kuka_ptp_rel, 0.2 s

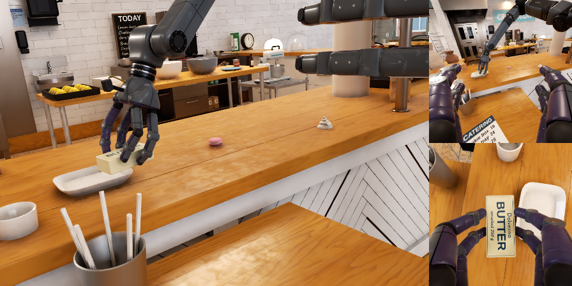R joints -28 125 -9 105 117 -22 90, 633 -545 1015, 42 7 -90, 18 -98 1, 52, tips 22 -36 176, 22 36 176, -22 36 176, -22 -36 176. L joints 35 46 -27 103 138 -77 16, 560 41 1242, -25 -97 -7, -96 26 -13, 151, tips 22 88 176, 22 -88 176, -22 -88 176, -22 88 176. Torso joints 765. Camera 925 255 1268, -54 -79 -29, -81 58 -8

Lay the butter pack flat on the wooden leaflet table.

R: PTP_REL {A1 1.89, A2 3.34, A3 -1.96, A4 6.58, A5 -2.38, A6 2.81, A7 1.89}
R: GRIP(37.5)
L: PTP_REL {A1 -0.07, A2 0.08, A3 0.07, A4 0.07, A5 0.07, A6 -0.01, A7 -0.03}
